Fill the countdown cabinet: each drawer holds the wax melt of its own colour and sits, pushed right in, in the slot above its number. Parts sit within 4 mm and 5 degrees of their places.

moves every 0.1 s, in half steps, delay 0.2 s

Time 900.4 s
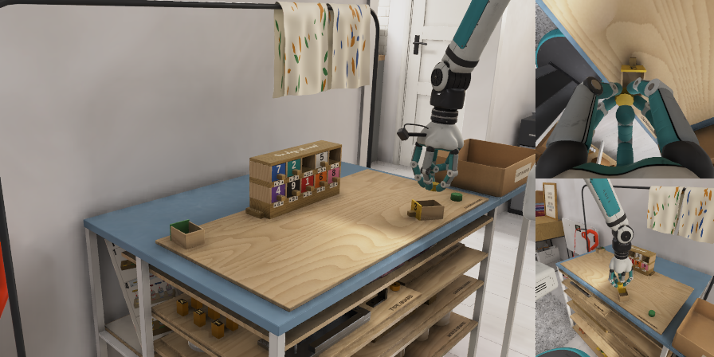C518 R600600555494600499568505573025t500480646i519493647m512516647r513483593l481493647e627453504

R500498500
hold
R500502500
R500520500
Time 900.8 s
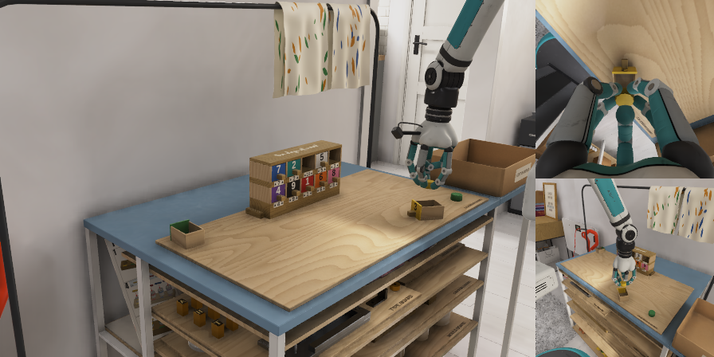C518 R598600558495600499569504572025t500480646i519493647m512516647r513483593l481493647e626454505

R500538500
R502544498
R502540498
R502522498
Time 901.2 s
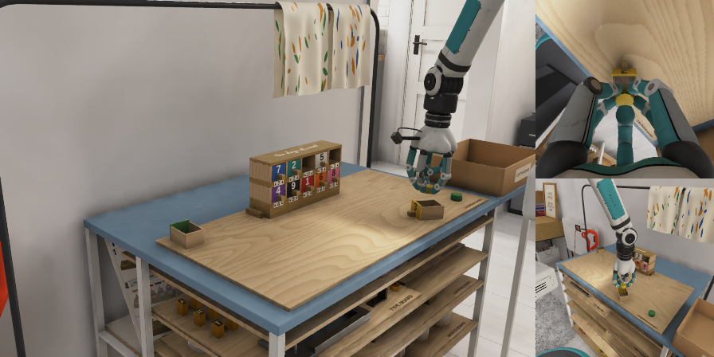C518 R598605558495600499569504572025t500480646i519493647m512516647r513483593l481493647e624457508

R500506498
hold
hold
hold
